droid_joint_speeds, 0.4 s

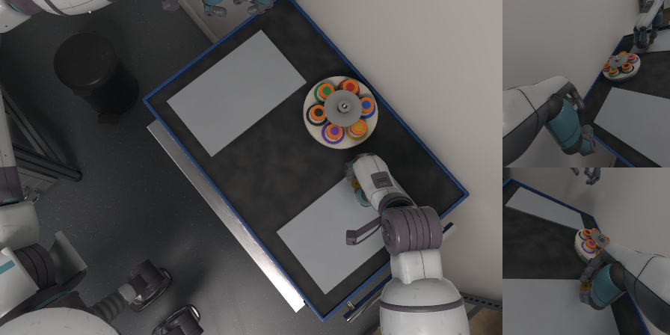R joints 131 47 -90 103 98 -57 -3, 758 -79 38, 0 0 -100, 52 85 0, 15, tips 21 40 153, 34 76 155, 9 75 154. L joints 145 66 -95 94 104 -68 -7, 773 376 155, 0 0 -100, -82 58 0, 25, tips 24 -27 133, 25 -90 135, 9 -54 93. Torso joints 336. Base. Camera 486 -25 1042, 10 13 -99, 77 -63 0

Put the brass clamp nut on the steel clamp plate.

[0.10, -0.23, 0.14, -0.32, 0.38, -0.24, -0.48, 1.00, 0.000, 0.000, 0.000, 0.000, 0.000, 0.000, 0.000, 0.000, 0.000, 0.00, 0.00, 0.00, -0.01, 0.00, 0.00, -0.01, 0.79, 0.000, 0.000, 0.000, 0.000, 0.000, 0.000, 0.000, 0.000, 0.000, 0.000, 0.000, 0.000, 0.000]
